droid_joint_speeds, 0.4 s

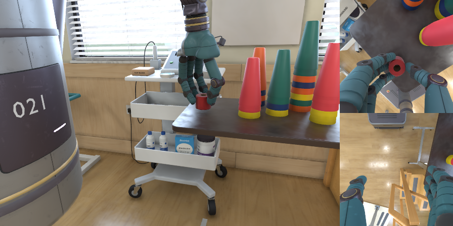R joints -35 58 -17 74 -4 58 -63, 749 129 1107, 0 0 -100, 0 100 0, 202, tips 0 -119 232, 37 116 235, 0 116 235, -37 116 235. L joints 34 34 -22 131 9 -7 80, 337 576 872, 7 11 -99, 77 -64 -1, 53, tips 0 44 231, 37 -14 235, 0 -38 234, -37 -16 234. Torso joints 227. Camera 484 -278 1102, -29 90 -33, 95 30 -3

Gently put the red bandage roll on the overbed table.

[0.00, 0.00, 0.00, 0.00, 0.00, 0.00, 0.00, 0.00, 0.000, 0.000, 0.000, 0.000, 0.000, 0.000, 0.000, 0.000, 0.000, 0.000, 0.000, 0.000, 0.02, 0.10, 0.00, -0.02, -0.23, -0.08, 0.23, 0.75, 0.000, 0.000, 0.000, 0.000, 0.000, 0.000, 0.000, 0.000, 0.000, 0.000, 0.000, 0.000, 0.000]
